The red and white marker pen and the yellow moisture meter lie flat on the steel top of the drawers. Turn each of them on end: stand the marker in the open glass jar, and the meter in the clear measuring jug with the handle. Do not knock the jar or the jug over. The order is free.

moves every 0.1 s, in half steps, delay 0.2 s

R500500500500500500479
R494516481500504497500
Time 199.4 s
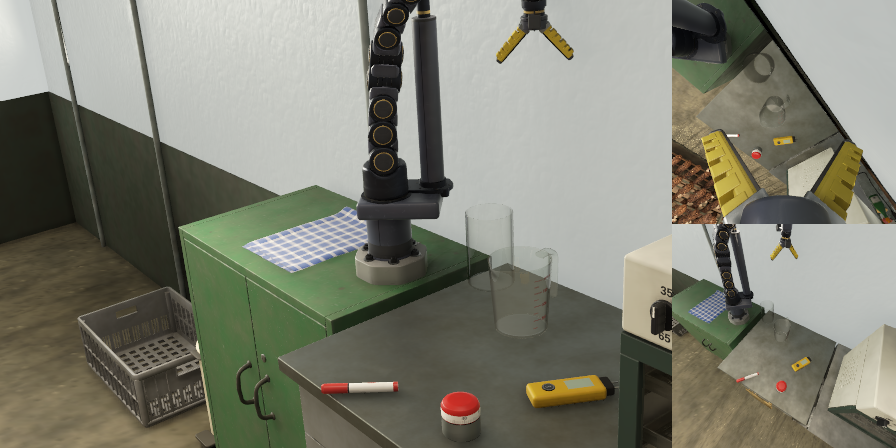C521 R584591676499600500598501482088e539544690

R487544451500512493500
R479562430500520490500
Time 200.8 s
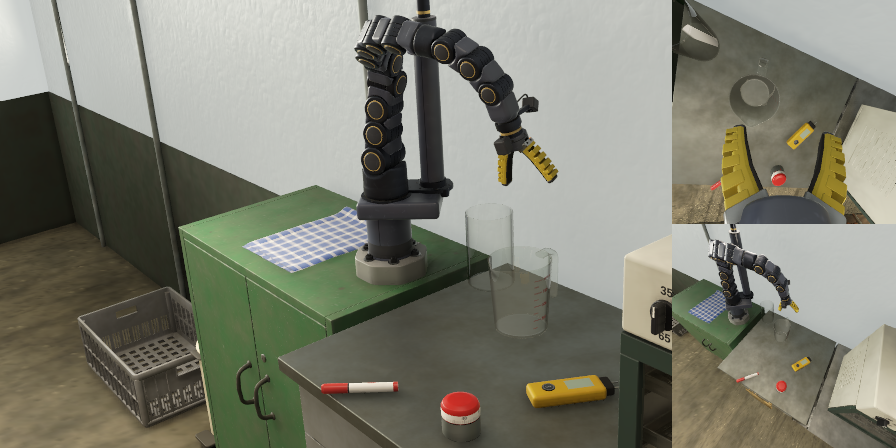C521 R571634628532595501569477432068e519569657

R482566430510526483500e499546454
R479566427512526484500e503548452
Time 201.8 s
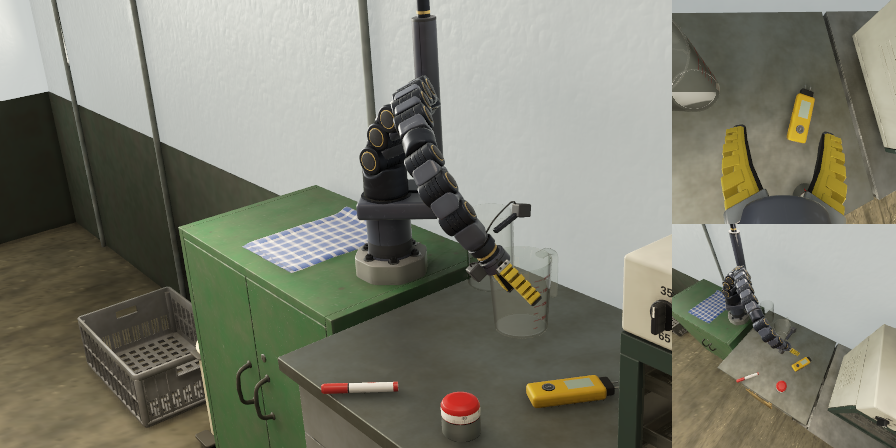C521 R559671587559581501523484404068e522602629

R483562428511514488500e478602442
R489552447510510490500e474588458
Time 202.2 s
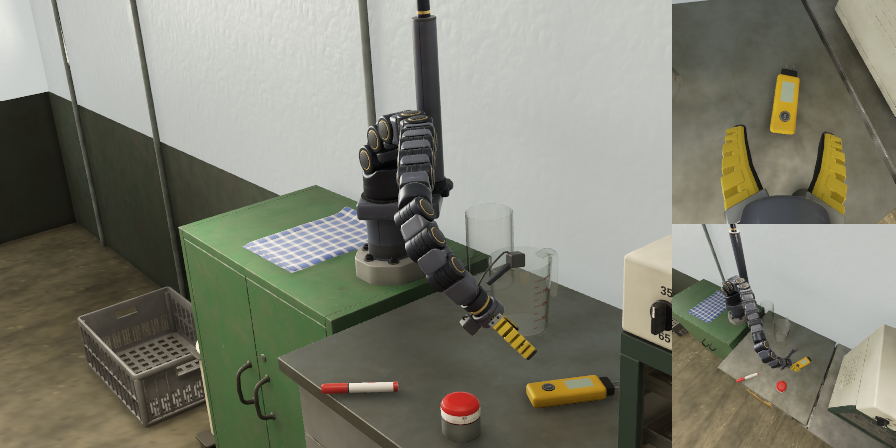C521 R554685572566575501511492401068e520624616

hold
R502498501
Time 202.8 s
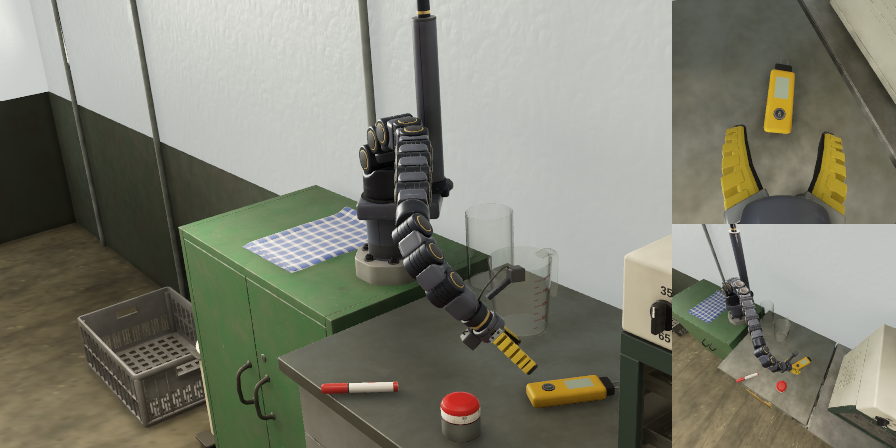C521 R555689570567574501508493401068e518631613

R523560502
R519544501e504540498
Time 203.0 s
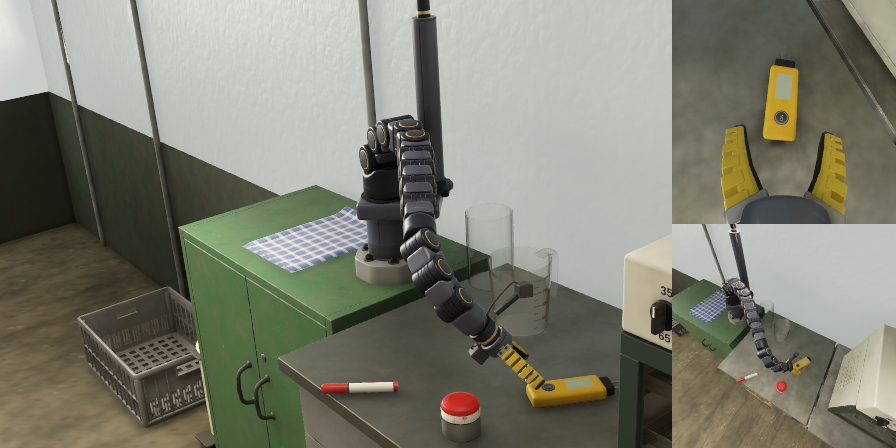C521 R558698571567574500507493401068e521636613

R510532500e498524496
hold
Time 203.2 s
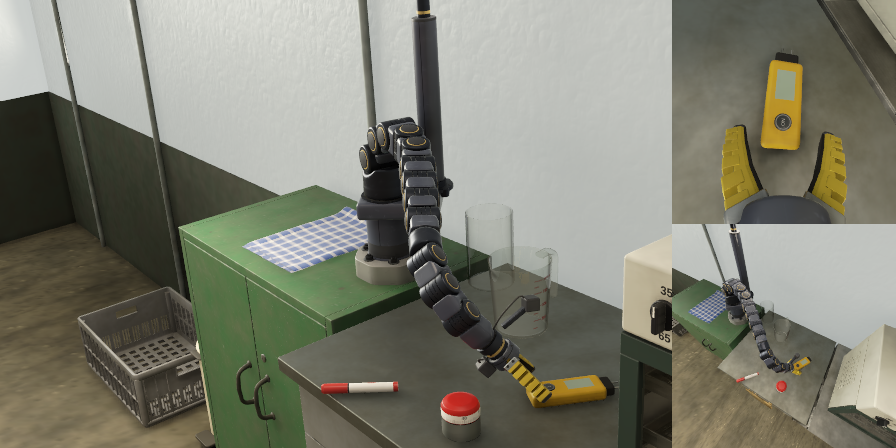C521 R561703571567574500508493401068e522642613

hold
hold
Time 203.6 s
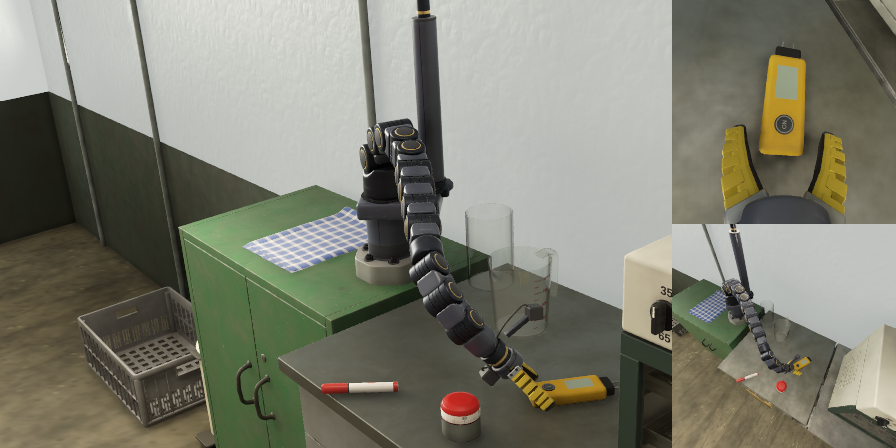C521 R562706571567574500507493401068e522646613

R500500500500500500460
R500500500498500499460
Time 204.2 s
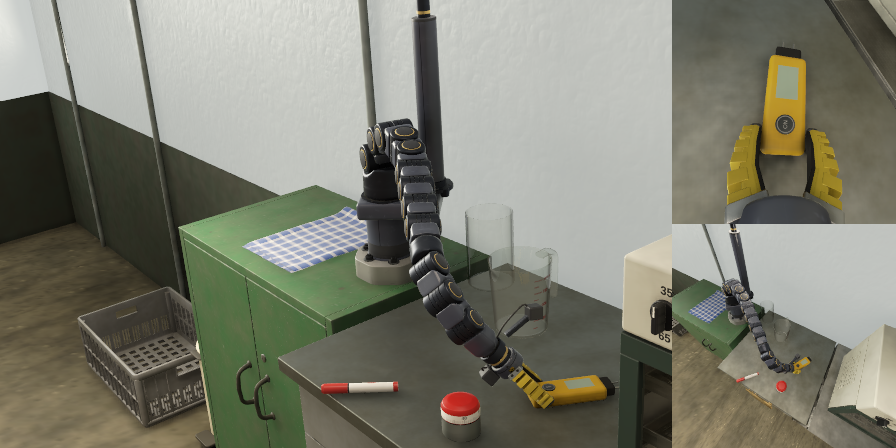C521 R562706571567574500507493401047e522645613

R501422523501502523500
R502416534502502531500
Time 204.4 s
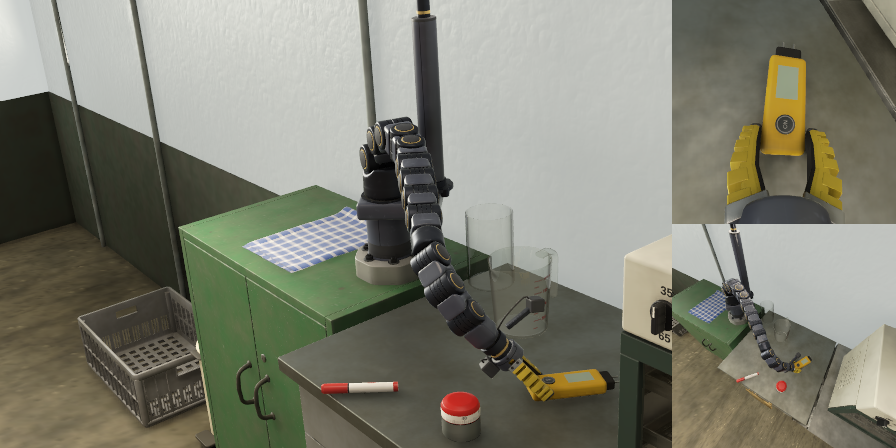C521 R562701571564576500507494400047e522641613

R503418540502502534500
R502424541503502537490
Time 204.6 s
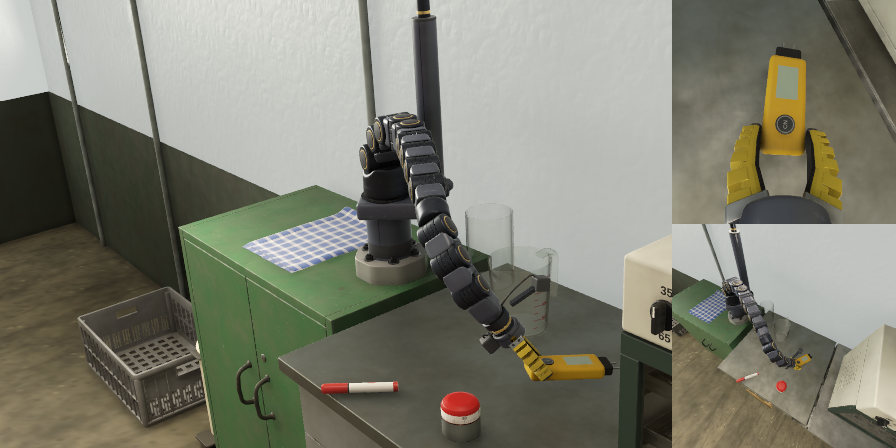C521 R562692574557582499507494400047e525628614

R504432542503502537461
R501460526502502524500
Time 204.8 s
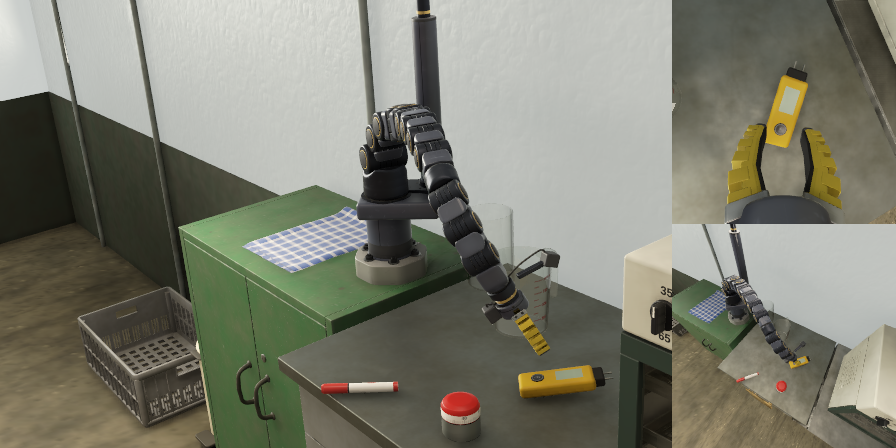C521 R562683578546589499507496400039e528614617

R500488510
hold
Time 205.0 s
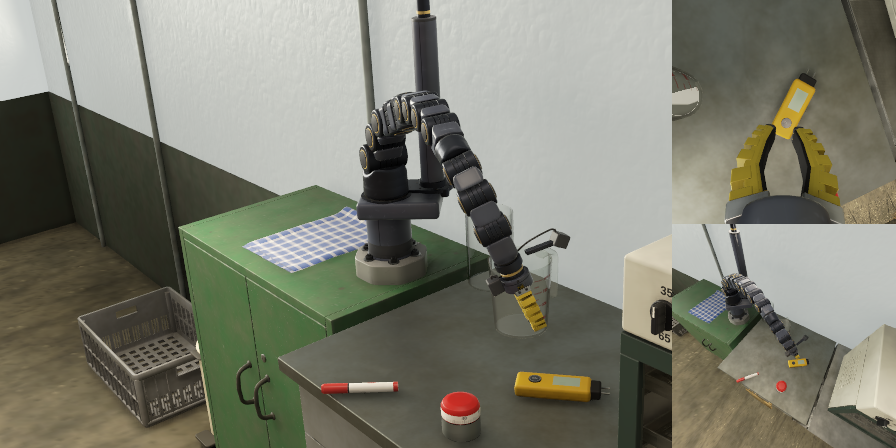C521 R563676582534594499507497400008e533604621

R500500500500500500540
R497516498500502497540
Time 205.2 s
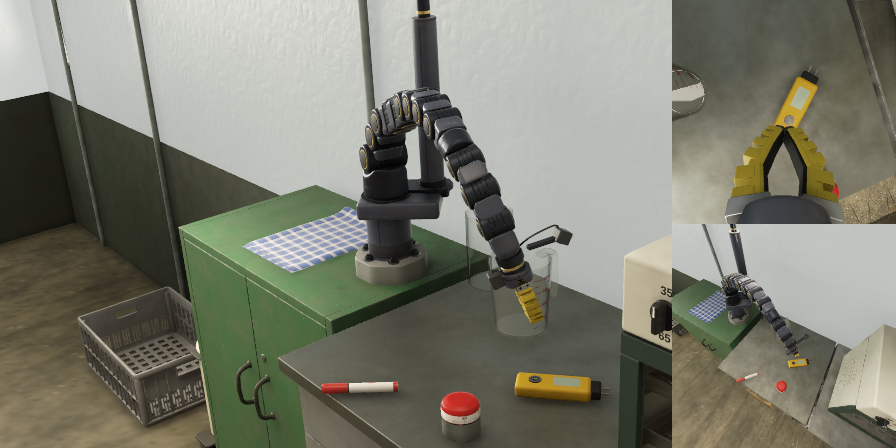C521 R563676583533595500506498400000e534602622

R492536497499506492540
R491546496499512484540
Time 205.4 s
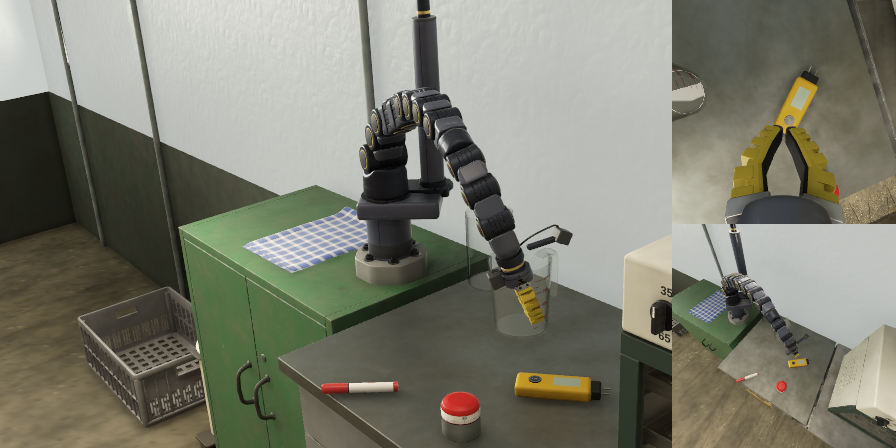C521 R563676583533594500506498400013e534602622

R490544493499516477525
R489544495497520473500
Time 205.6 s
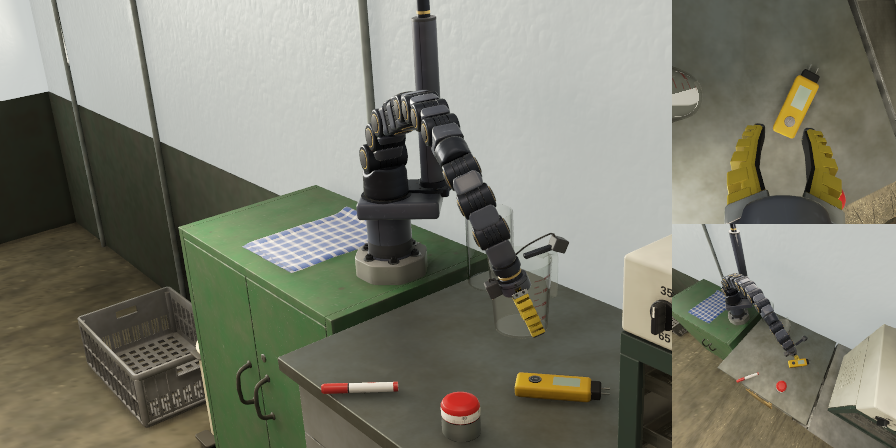C521 R562681583537593499503497400048e533604621

R486544495497522470500
R488544496497522470500
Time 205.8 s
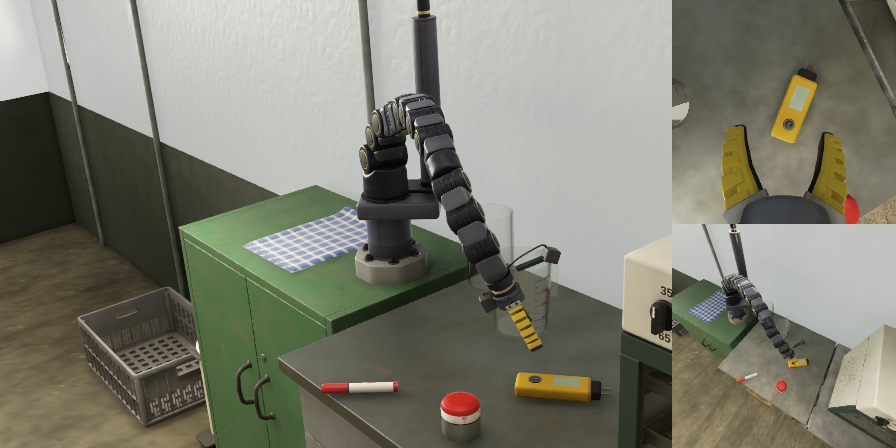C521 R561685582545589496496497400068e529608620

R489542495497522470500
R491542496497520473500
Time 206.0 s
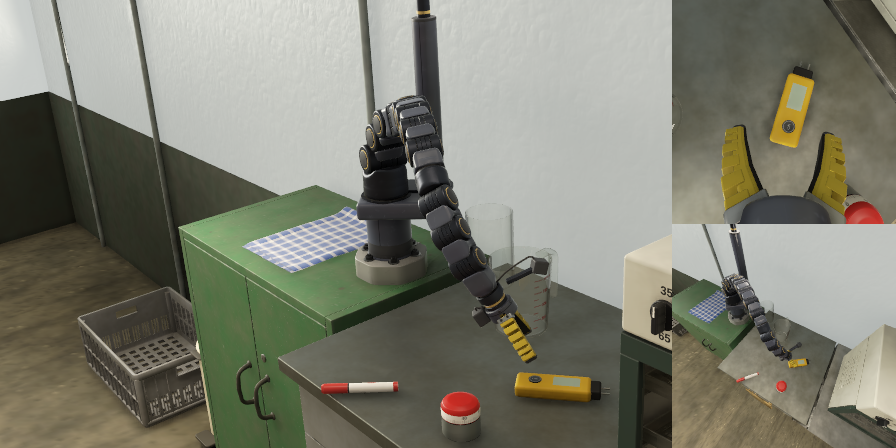C521 R559690582554584491487497401068e525613620

R492542497499516477500
R494544495500512483500
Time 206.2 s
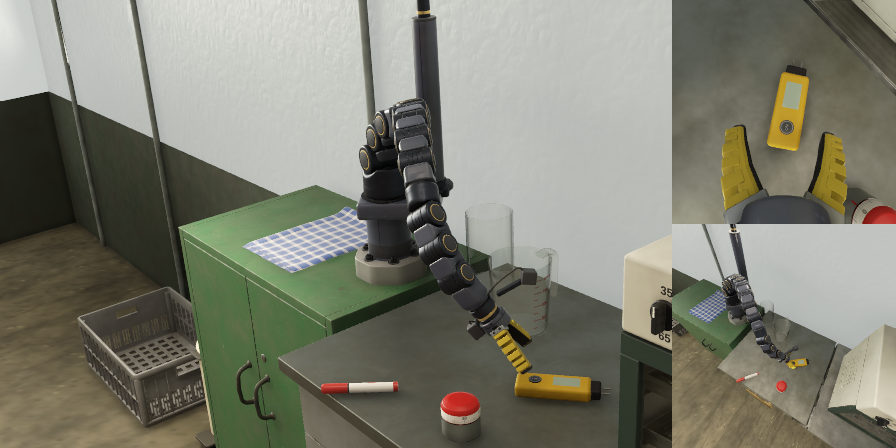C521 R558695581562577485479498402068e521618620

R495544494498508489500
R499542494499504494500
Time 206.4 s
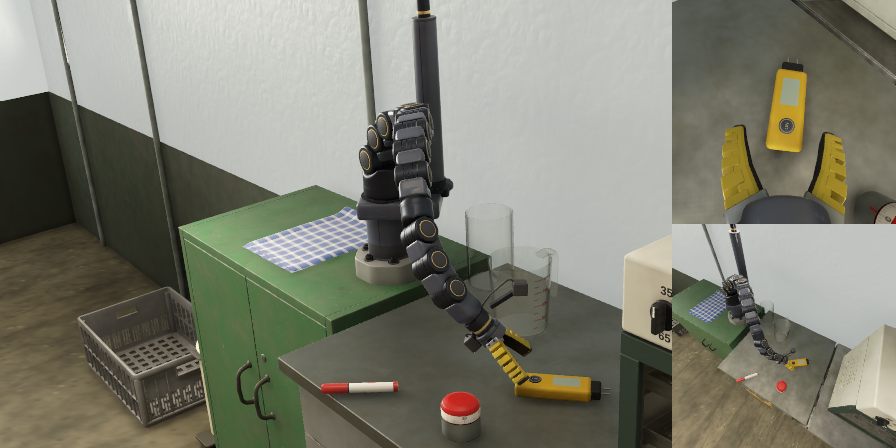C521 R557700581567572481473500404068e519624621

R505534496
R506522499
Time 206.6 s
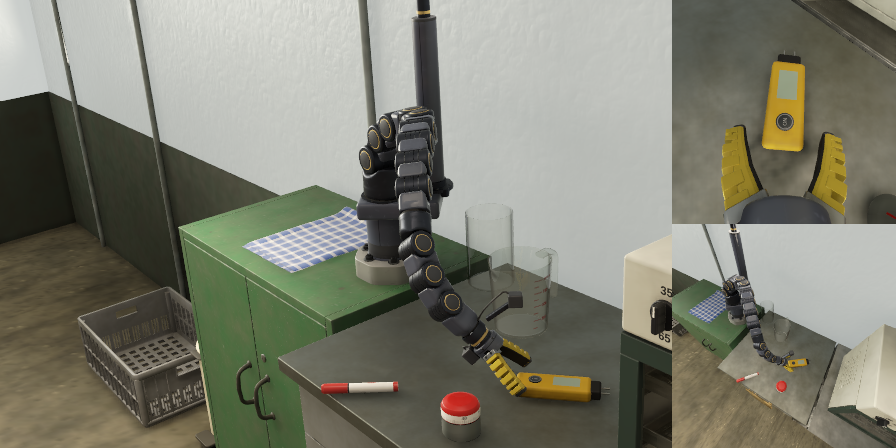C521 R557705580568570479471500404068e519630621

hold
hold
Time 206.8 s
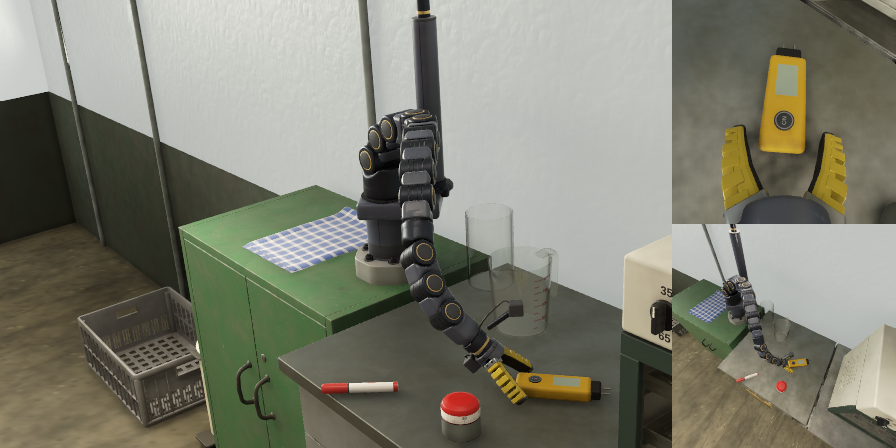C521 R557708580569570479471501404068e521635621

R500500500
hold
R502496501498502499500
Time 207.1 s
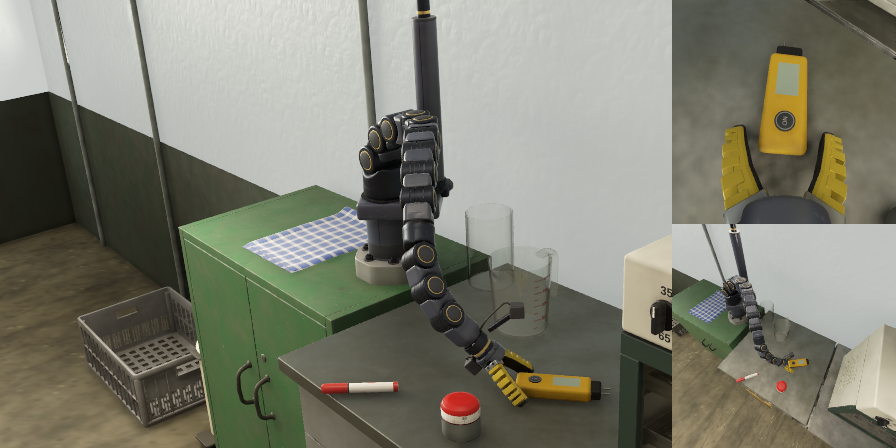C521 R557708580569570479471501404068e521636621

R502492501
R502494501
hold
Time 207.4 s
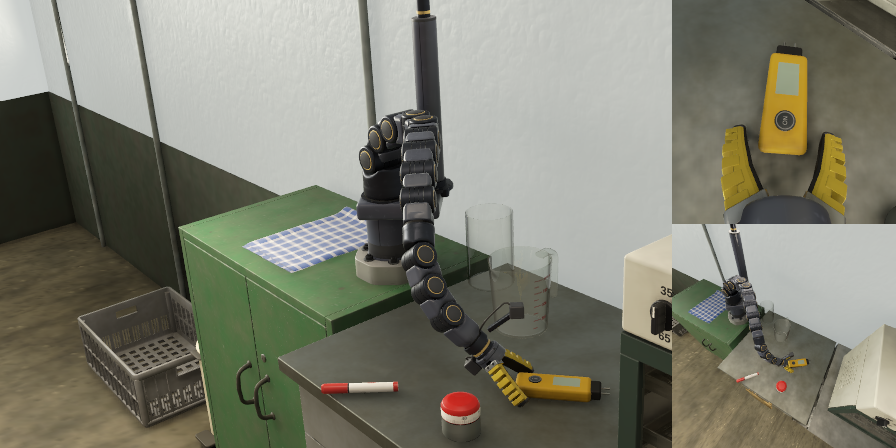C521 R557708580569569479470500405068e521635621

R500500503500500500500
hold
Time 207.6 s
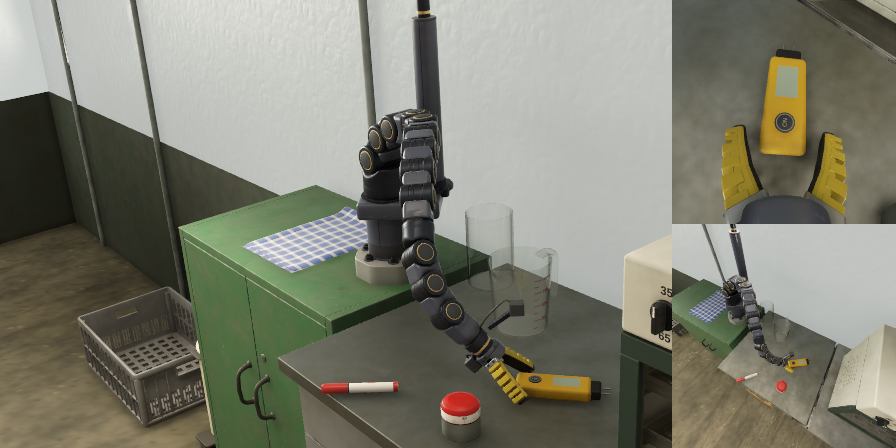C521 R558707580569569478470500405068e521635621

R500500500500500500460
R500502500500500500460
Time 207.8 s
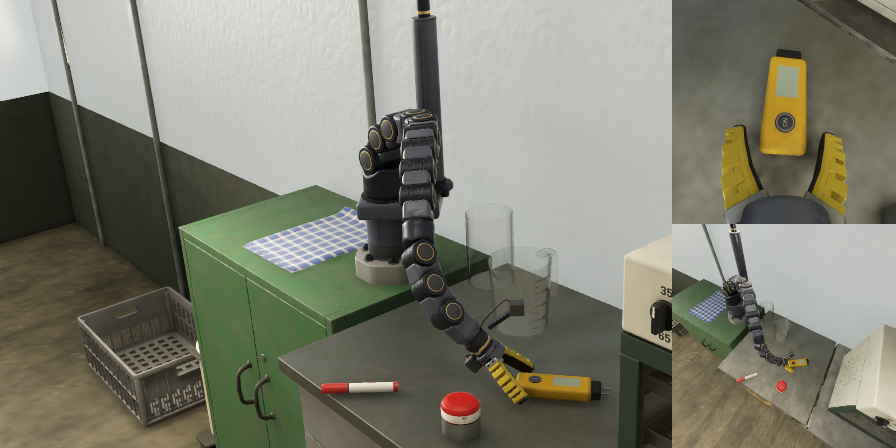C521 R558707580569569478470500405068e521634621

R500502500500500500460
R500500500500500500490
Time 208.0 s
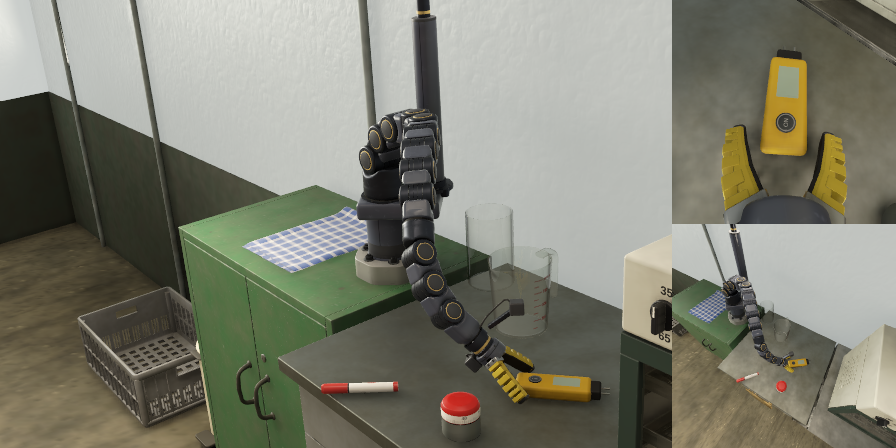C521 R558707580569569478470500405065e521634621

R500500500500500500490
R499480502499500504490
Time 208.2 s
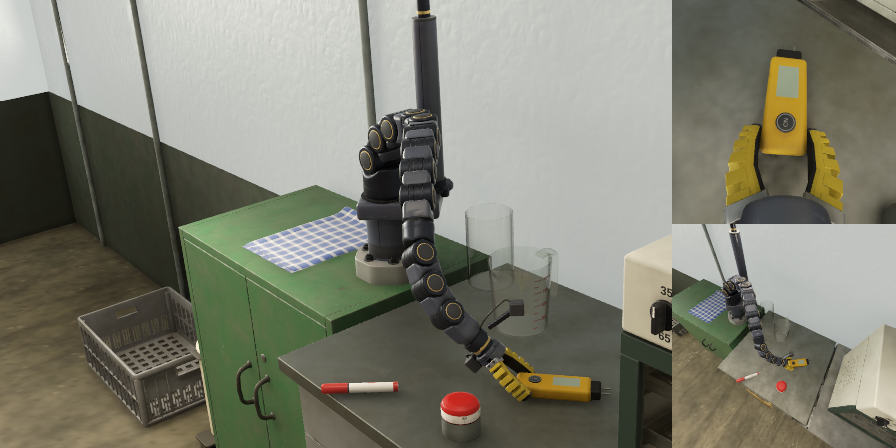C521 R558707580569569478470500405047e521634621

R499454504501500508500
R503432510501500516500
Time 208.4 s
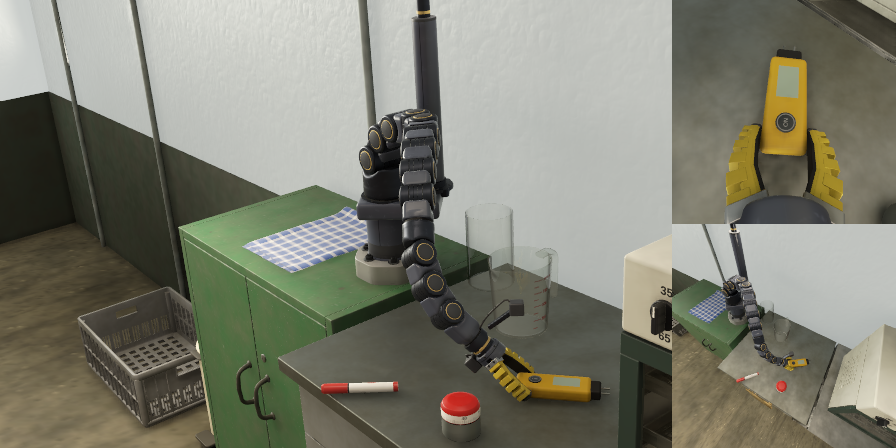C521 R558707580569569478470500405047e521634621

R503418517501500526500
R504416528504498532500
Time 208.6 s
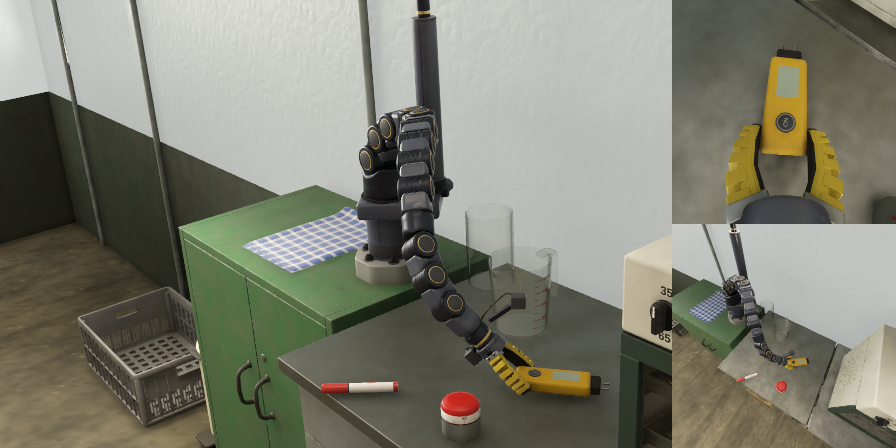C521 R558703581567571479470499405047e520629621

R505420534504498535500
R506426536504498535500
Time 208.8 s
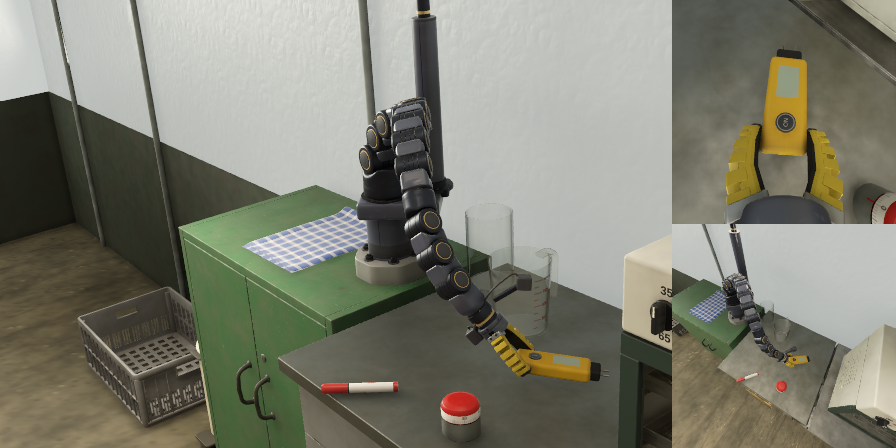C521 R558694582560577479470497405047e520617622

R506430536504498538500
R506434536506496536500
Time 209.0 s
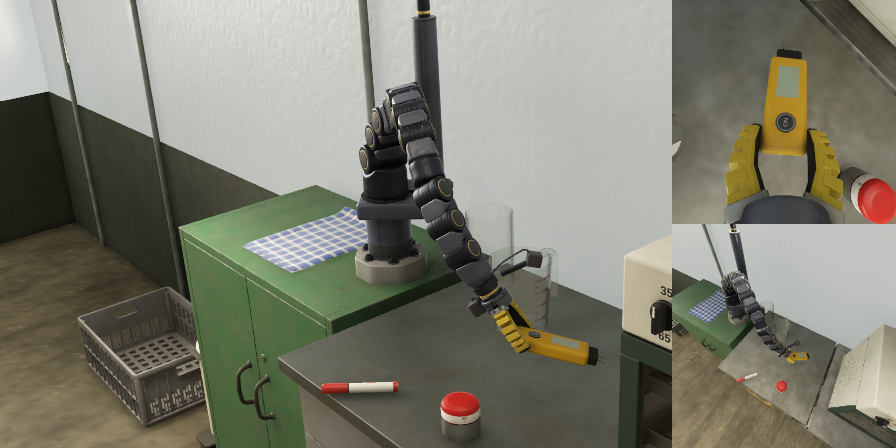C521 R559685586549585480472494404047e524605625

R506438539506498536500
R508442540508498536500
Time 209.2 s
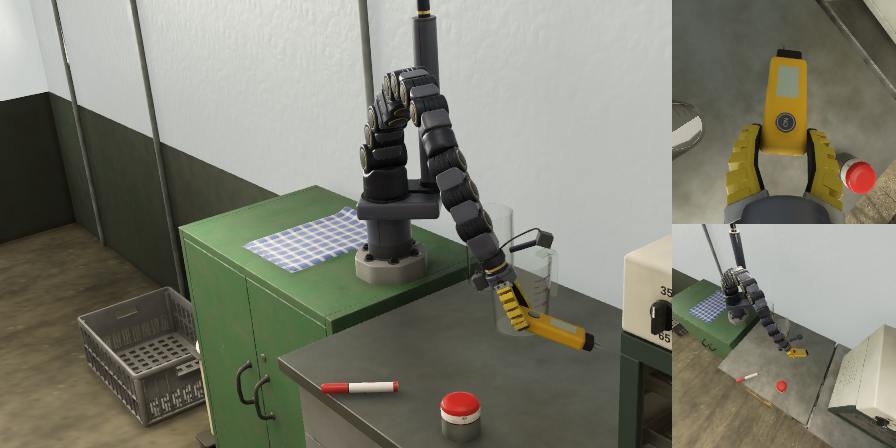C521 R559678590537591482474491404047e531595630

R509440539506498536500
R508442540506496536500
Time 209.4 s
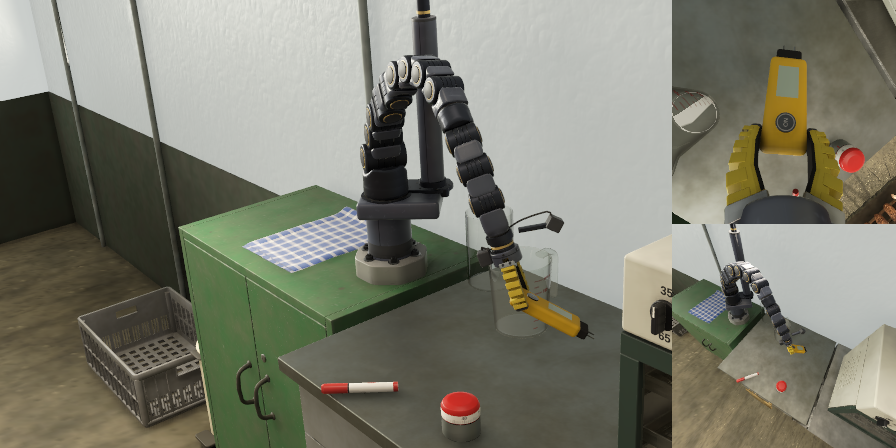C521 R560671594524596484476490403047e538589636

R508444543508496536500
R508444543508498536500
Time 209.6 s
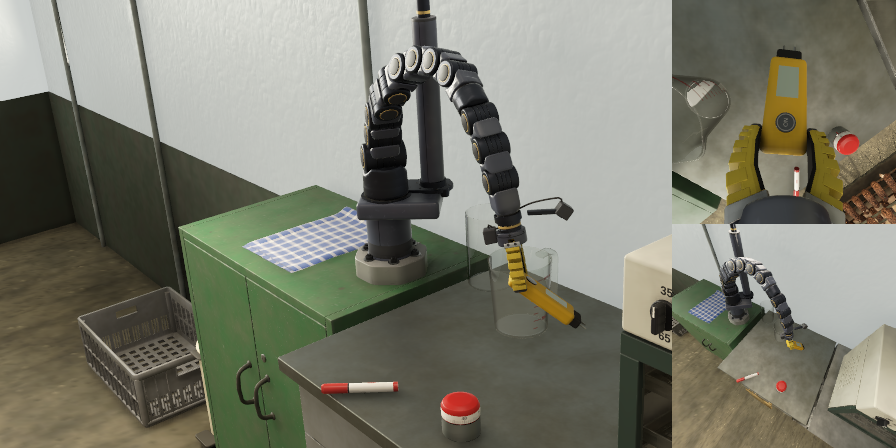C521 R560664598511599486479489403047e545585642

R511444543508498536500
R510446547510496534500
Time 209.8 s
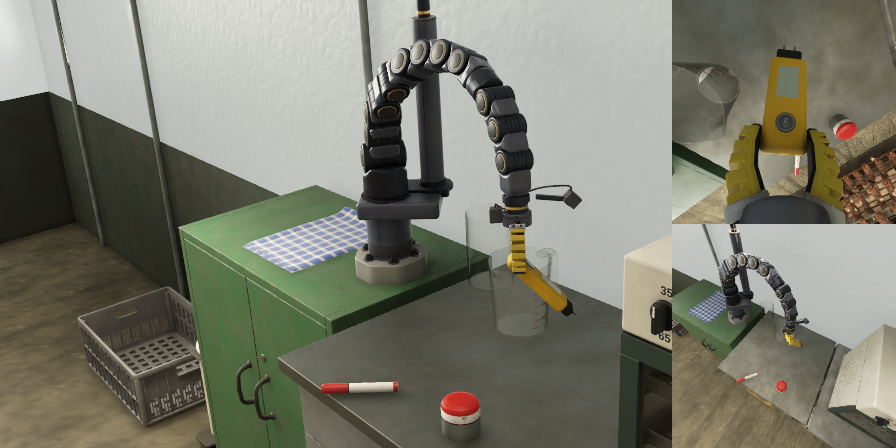C521 R561658603497599489482489402047e550582647

R511444550510496534500
R511444553511498535500
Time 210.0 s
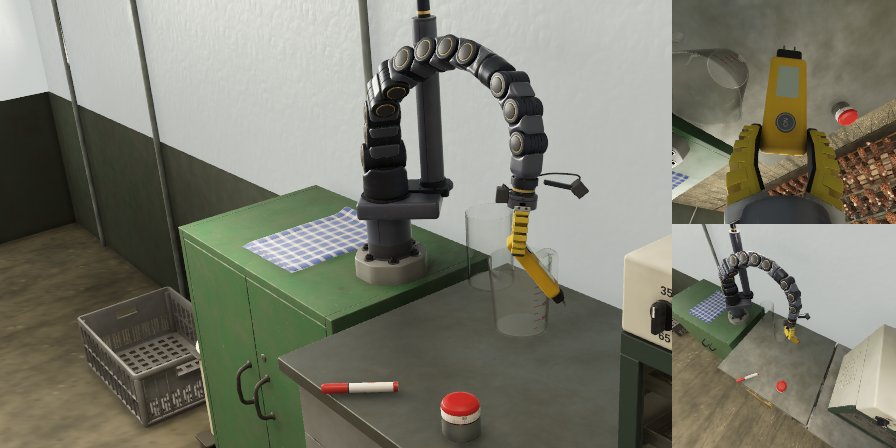C521 R562652608483598492484489402047e554581652

R511446555512498534500
R512450561512498534500e534492528
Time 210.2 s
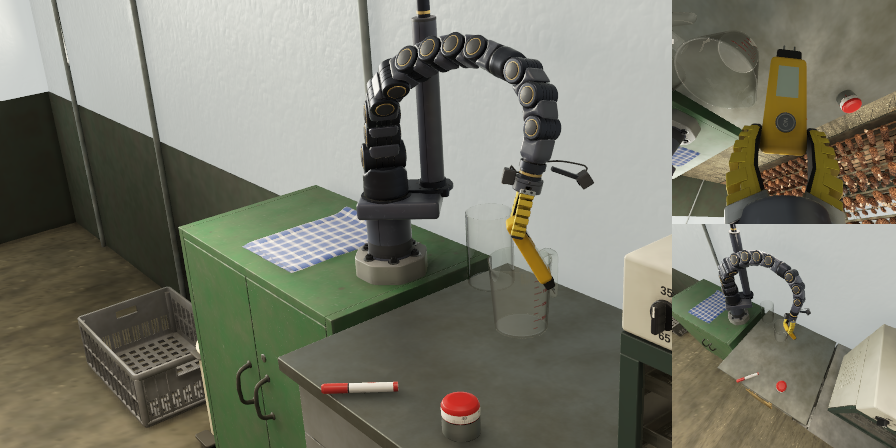C521 R563646613470595495487490401047e557579655

R514456569512498534500e541488535
R514476575512498531500e546494539
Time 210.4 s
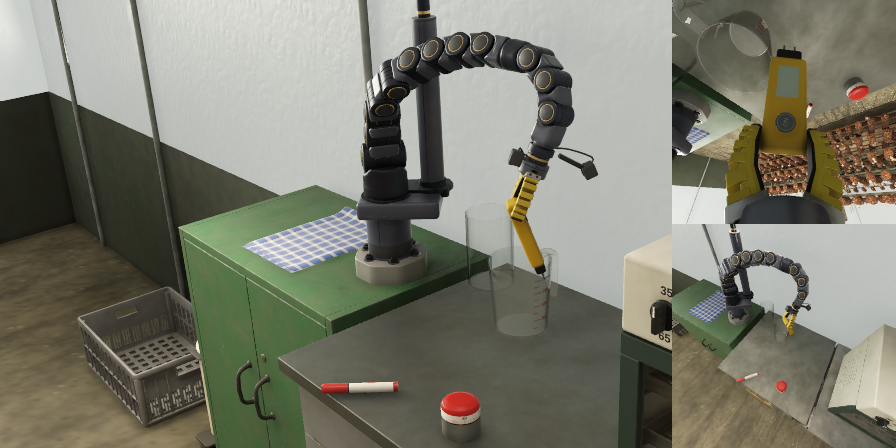C521 R564640619458591498489493401047e561579658

R516504573511498528500e546506539
R511512550507498518500
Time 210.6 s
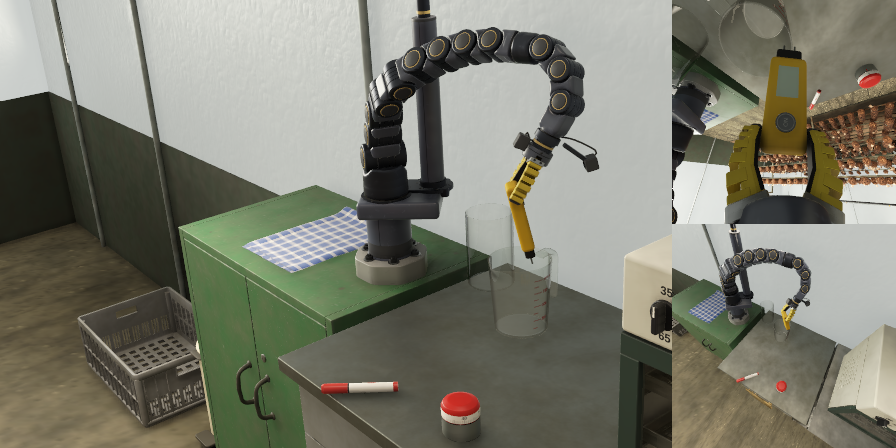C521 R565635626446584501490495401047e565578662

R505508521
R502500504502500501500
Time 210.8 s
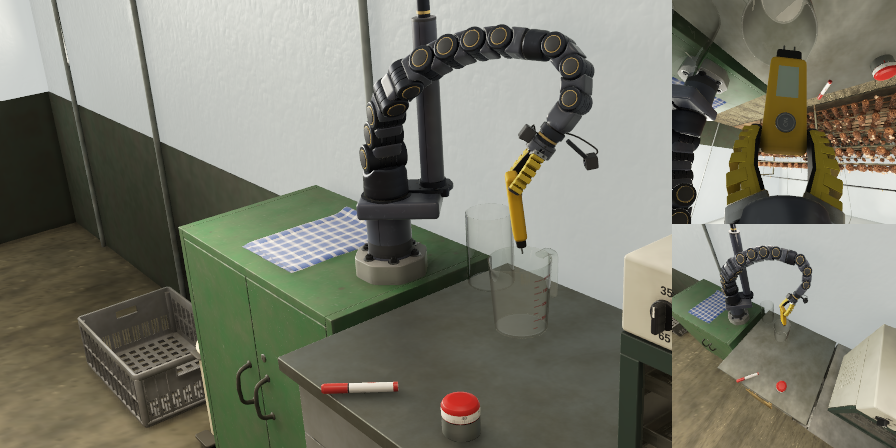C521 R566635634437578504491498400047e570578666

R502500501
hold
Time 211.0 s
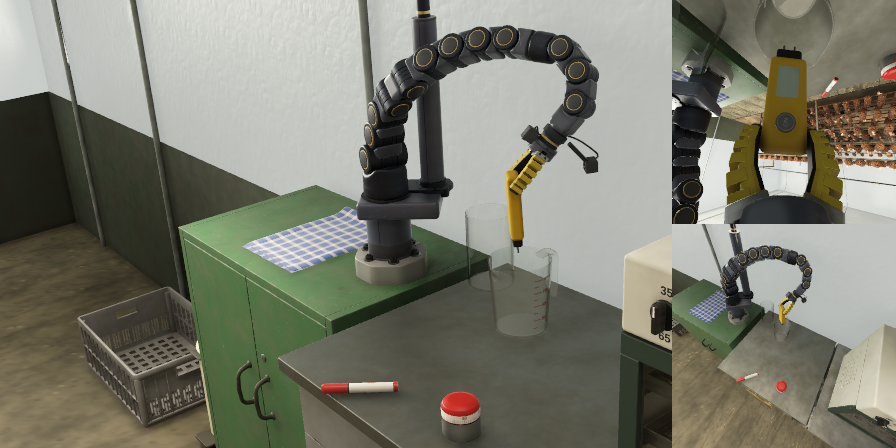C521 R567636637435576504492499400047e572579668

R498528496500502497500
R496568492501500496500e508522486
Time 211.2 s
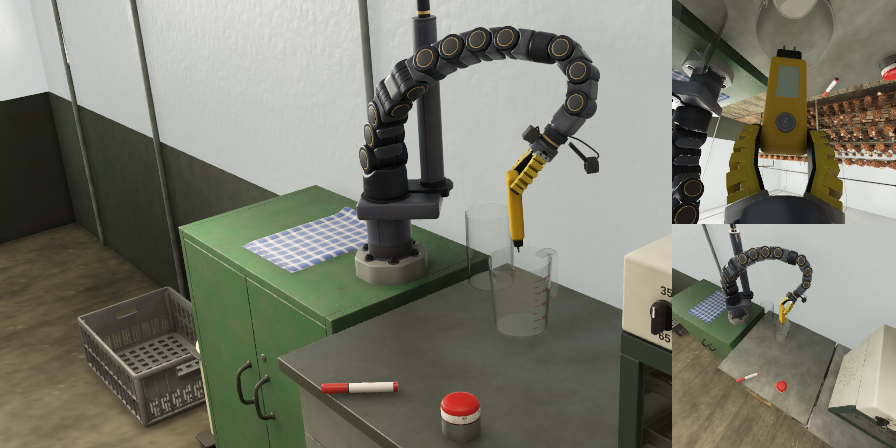C521 R567636637435576505492499400047e572579668

R496592492501500496500
R497598498500500497500
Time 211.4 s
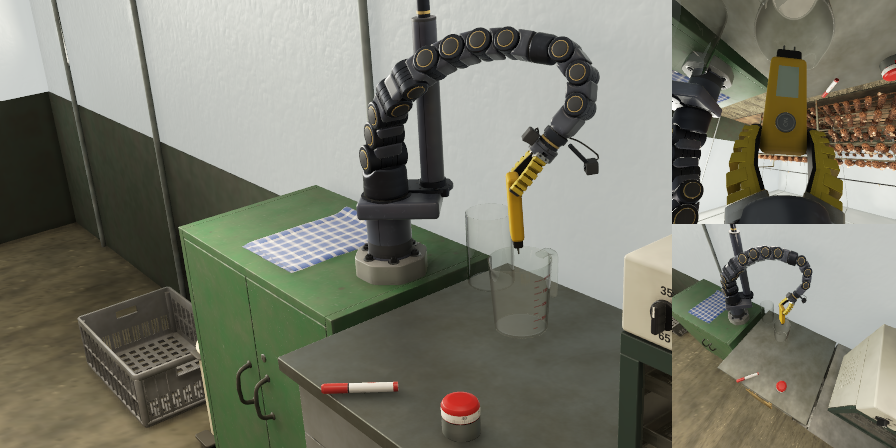C521 R567639637435576505491499400047e572580667

R500592497
R500584500
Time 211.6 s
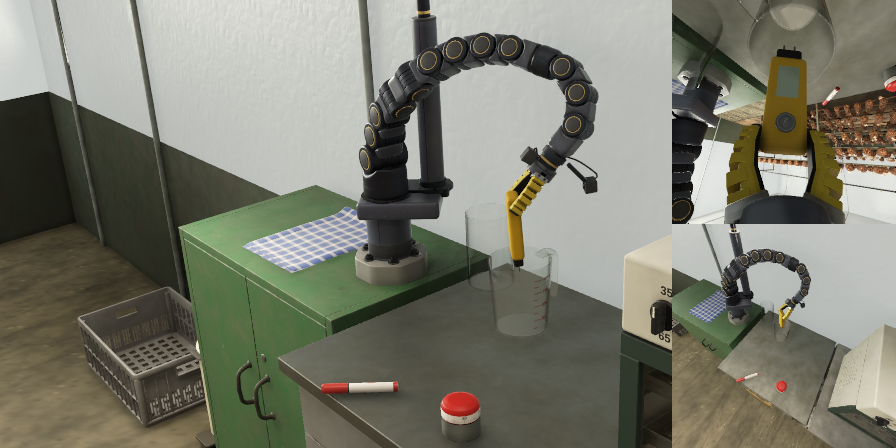C521 R566649636436577506491500400047e574584665

R500570500
R499558502
